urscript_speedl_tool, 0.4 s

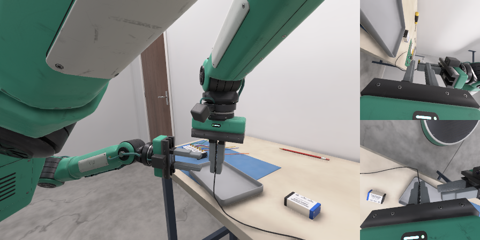R 71 189 376, -8 100 3, -91 -8 40, 3. L 30 194 426, 92 6 -38, 6 -100 -2, 24. Camera 300, -1 18 98, 100 8 0

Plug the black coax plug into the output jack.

speedl(in_tool([0.000, 0.000, 0.000, 0.00, 0.00, 0.00]), a=5) # right
rq_move(254) # right
speedl(in_tool([0.000, -0.002, 0.044, 0.00, 0.00, 0.00]), a=5) # left
rq_move(199) # left
